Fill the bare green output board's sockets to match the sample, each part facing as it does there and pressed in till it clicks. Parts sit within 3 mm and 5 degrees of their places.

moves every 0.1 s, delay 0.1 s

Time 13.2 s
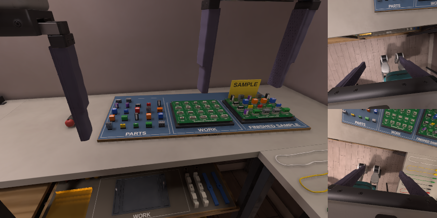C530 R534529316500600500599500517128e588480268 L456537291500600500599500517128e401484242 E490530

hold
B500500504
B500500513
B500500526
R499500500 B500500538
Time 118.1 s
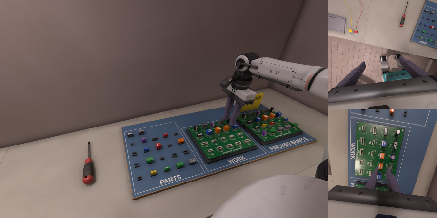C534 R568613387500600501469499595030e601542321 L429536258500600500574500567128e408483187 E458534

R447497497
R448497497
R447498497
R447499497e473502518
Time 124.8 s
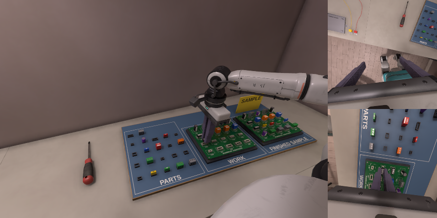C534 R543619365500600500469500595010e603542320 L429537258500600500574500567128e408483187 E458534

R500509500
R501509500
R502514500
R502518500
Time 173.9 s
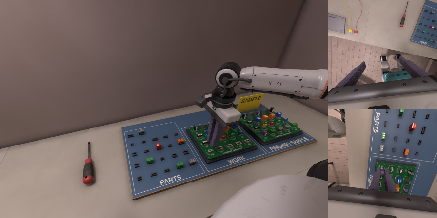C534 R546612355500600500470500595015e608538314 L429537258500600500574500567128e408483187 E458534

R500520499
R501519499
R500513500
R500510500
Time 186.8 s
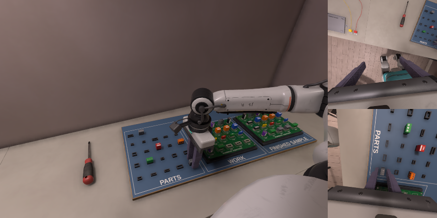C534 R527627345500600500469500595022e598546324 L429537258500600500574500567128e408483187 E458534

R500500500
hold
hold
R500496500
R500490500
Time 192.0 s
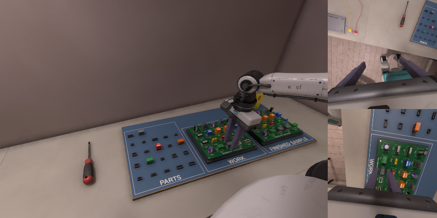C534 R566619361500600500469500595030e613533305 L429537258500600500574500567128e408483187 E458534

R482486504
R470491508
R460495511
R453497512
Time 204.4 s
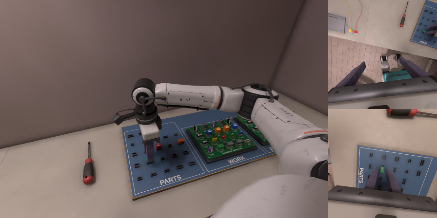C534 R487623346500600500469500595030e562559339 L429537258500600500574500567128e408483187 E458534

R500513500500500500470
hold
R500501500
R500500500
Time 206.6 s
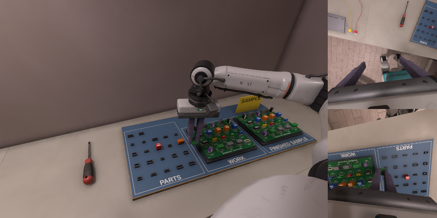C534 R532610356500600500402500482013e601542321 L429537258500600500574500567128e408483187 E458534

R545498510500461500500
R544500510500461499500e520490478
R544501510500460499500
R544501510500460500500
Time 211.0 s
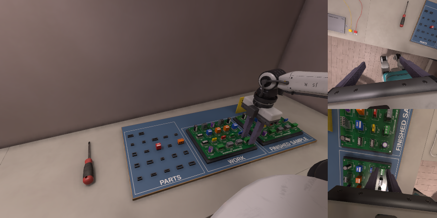C534 R587621368500600500531500405030e615533302 L429537258500600500574500567128e408483187 E458534

R499486500
R497478501e502503497
R493471502
R486463505
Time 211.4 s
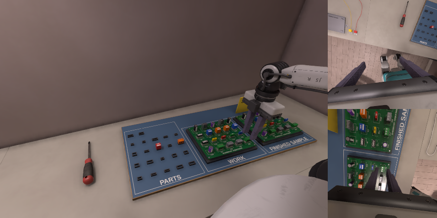C534 R586611368500600500531500405030e616533300 L429537258500600500574500567128e408483187 E458534

R480459508500500500530
R478462509
R478469509
R482479507
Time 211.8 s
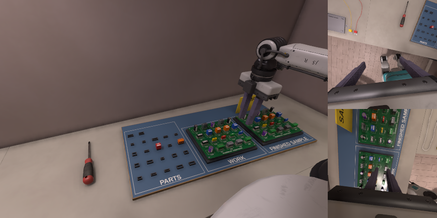C534 R577595372500600500531500405049e613534306 L429537258500600500574500567128e408483187 E458534

R487488504
R494494502
hold
hold
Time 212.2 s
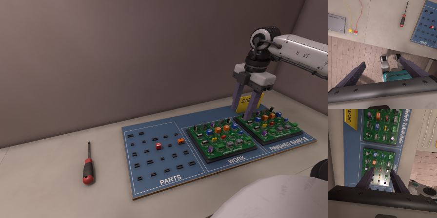C534 R573591373500600500531500405060e611536309 L429537258500600500574500567128e408483187 E458534

hold
hold
hold
hold
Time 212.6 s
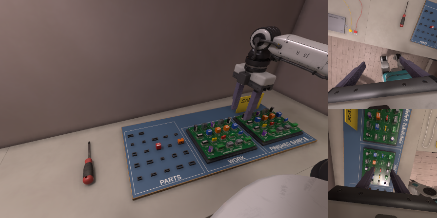C534 R573591373500600500531500405060e611536309 L429537258500600500574500567128e408483187 E458534

hold
hold
hold
hold
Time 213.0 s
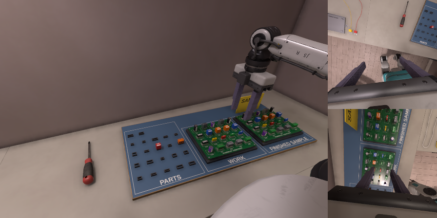C534 R573591373500600500531500405060e611536309 L429537258500600500574500567128e408483187 E458534

done
